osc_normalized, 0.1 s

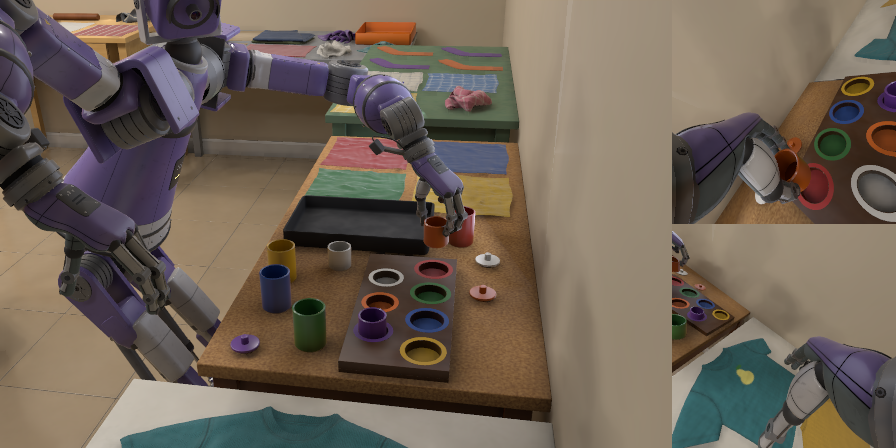R 228 -637 1119, 0 0 -100, 100 0 0, 96, tips 15 -12 123, 21 106 124, 4 106 125, -13 107 122. L 586 -19 926, 0 0 -100, -83 55 0, 43, tips 15 -16 124, 24 -74 125, 7 -74 125, -10 -42 56. Base. Camera 613 -1281 1541, -16 88 -44, 99 17 -2

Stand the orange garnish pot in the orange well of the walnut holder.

[0.000, 0.000, 0.000, 0.000, 0.000, 0.000, -1.00, 0.000, 0.000, 0.000, 0.000, 0.000, 0.000, 0.000, 0.000, 0.000, 0.000, 0.000, 0.000, -0.074, -0.104, -0.011, -0.006, 0.003, -0.016, 0.41, 0.000, 0.000, 0.000, 0.000, 0.000, 0.000, 0.000, 0.000, 0.000, 0.000, 0.000, 0.000, 0.000, 0.000, 0.000]
